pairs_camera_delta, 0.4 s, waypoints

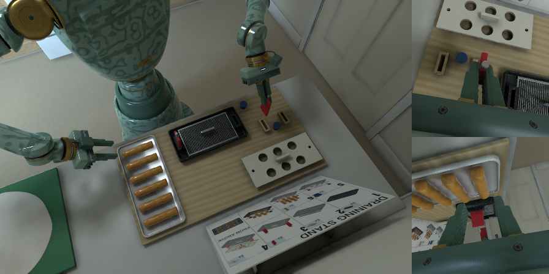R -305 42 899, 68 5 73, -40 -82 42, 39. L 197 -120 911, 29 87 39, -92 37 -15, 7. Base. Camera 912, -3 -45 -89

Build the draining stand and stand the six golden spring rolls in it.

R: position x=+0 y=+0 z=+0 | L: position x=-85 y=+13 z=+1 rotation rx=+0.0 ry=+0.2 rz=+0.5 grip=-7 | base forward=+0 left=+0 turn_left=+0.0
